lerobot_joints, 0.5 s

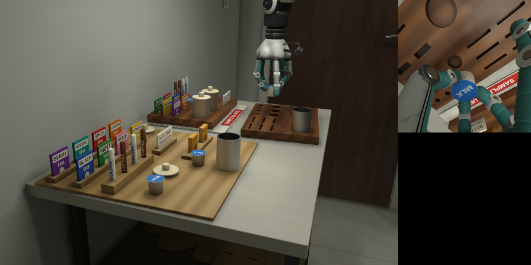R joints 39 44 89 1 47 -41, 524 -369 924, 0 1 -100, 100 3 0, 27, tips 0 -22 147, 90 -29 144, 13 17 146, -12 17 147, -89 -29 145. Torso joints 731. Base. Camera 329 819 1174, 33 -89 -33, -94 -35 1
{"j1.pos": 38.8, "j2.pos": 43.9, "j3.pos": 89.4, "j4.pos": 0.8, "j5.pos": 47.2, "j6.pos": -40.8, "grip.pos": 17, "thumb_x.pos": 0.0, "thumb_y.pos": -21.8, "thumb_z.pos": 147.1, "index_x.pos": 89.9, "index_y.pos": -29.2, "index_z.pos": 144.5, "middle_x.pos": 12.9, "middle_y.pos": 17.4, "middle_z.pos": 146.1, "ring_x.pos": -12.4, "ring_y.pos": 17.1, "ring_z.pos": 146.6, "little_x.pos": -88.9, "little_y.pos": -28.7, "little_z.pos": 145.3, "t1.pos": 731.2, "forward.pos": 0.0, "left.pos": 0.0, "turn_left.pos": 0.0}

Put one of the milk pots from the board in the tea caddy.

{"j1.pos": 43.9, "j2.pos": 55.0, "j3.pos": 78.1, "j4.pos": 0.3, "j5.pos": 47.0, "j6.pos": -47.1, "grip.pos": 8, "thumb_x.pos": 0.0, "thumb_y.pos": -15.2, "thumb_z.pos": 144.1, "index_x.pos": 89.3, "index_y.pos": -29.1, "index_z.pos": 144.8, "middle_x.pos": 10.5, "middle_y.pos": 14.5, "middle_z.pos": 144.5, "ring_x.pos": -9.3, "ring_y.pos": 9.4, "ring_z.pos": 142.8, "little_x.pos": -89.4, "little_y.pos": -28.9, "little_z.pos": 145.4, "t1.pos": 731.3, "forward.pos": -0.1, "left.pos": -0.1, "turn_left.pos": 0.0}
